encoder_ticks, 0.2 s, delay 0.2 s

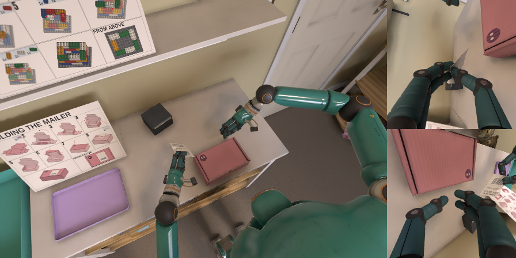R joints 77 55 -64 96 107 -60 -44, 480 -52 137, -3 60 -80, -4 80 60, 12, tips 0 -15 145, 12 14 147, -12 14 147. L joints 6 26 -1 132 47 -48 -3, 461 166 153, 79 -55 -25, -31 -2 -95, 0, tips 0 5 143, 12 -3 145, -12 -4 146. Torso joints 474. Base. Camera 169 238 891, 45 -19 -87, -41 -91 -1
2920,2676,1321,3145,3261,1366,1552,12,0,-15,145,12,14,147,-12,14,147,2113,2347,2037,3547,2584,1506,2010,0,0,5,143,12,-3,145,-12,-4,146,474,0,0,2048

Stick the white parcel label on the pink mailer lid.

2920,2675,1320,3145,3261,1366,1553,12,0,-15,146,12,14,147,-12,14,147,2142,2251,1924,3661,2447,1298,2165,0,0,-6,137,12,6,141,-12,5,141,474,0,0,2048
